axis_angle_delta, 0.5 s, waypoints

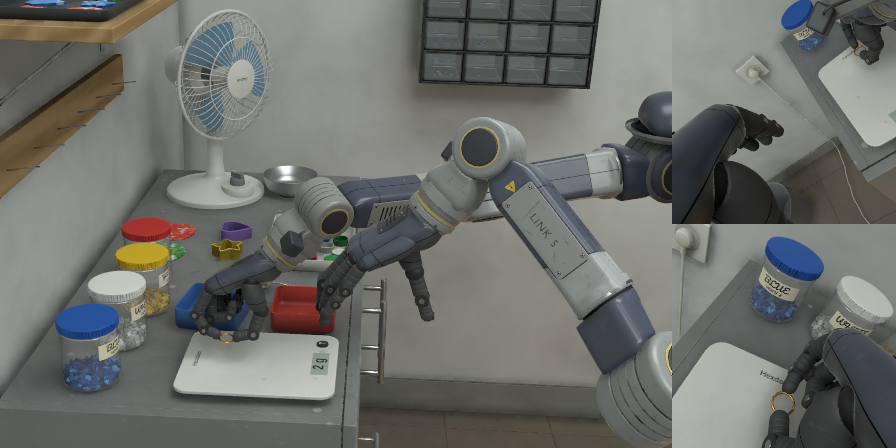R 749 95 844, 9 23 -97, 100 -5 8, 8, tips 18 30 107, 18 62 108, 6 44 66, -10 42 59, -21 40 54. L 539 256 989, 0 0 -100, -100 0 0, 96, tips 15 12 123, 21 -106 124, 4 -106 125, -13 -107 122, -28 -104 102. Camera 553 1213 1481, 4 -93 -37, -100 -5 2

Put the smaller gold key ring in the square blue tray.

right position: 2.7 -7.0 2.0; rotation: -0.66 -0.36 0.66 20.7; gripper: 0.5; thumb: -0.1 0.1 -0.1; index: 0.0 -0.3 -0.1; middle: 0.0 0.0 0.1; ring: 0.0 0.0 0.0; little: 0.0 0.0 0.0
left position: 0.0 0.0 0.0; rotation: 0.79 -0.61 -0.07 0.1
